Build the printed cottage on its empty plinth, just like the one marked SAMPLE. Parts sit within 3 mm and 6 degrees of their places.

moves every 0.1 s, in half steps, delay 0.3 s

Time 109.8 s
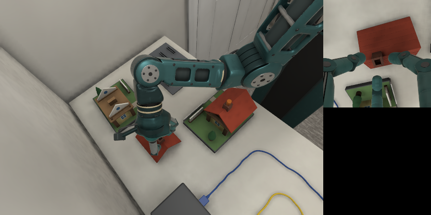C562 R481644297500600500507500600044t500470652i526515653m474515652e546599325

hold
hold
Rt500502500i498499500m502499500
Rt500504500i496498500m504497500
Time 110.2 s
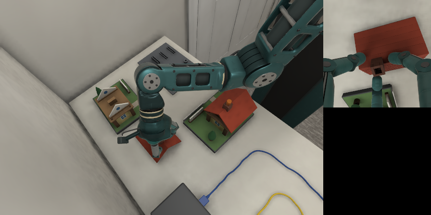C562 R481648297500600500507500600044t500470652i526515652m474515652e547600326

Rt500504500
Rt500504500i496497500m504497500
Rt500504500i496497500m504497500
Rt500504500i496497500m504497500
Rt500504500i496497500m504497500
Rt500504500i496497500m505497500
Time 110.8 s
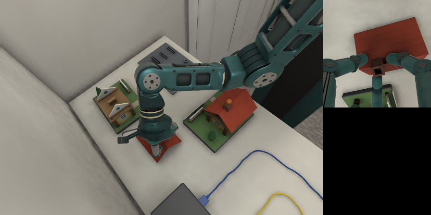C562 R481648297500600500507500600034t500474652i522513652m478513653e547600326

Rt500504500i495497500m501500500
Rt500504500
Rt500504500i495497499
Rt500504500i495497499
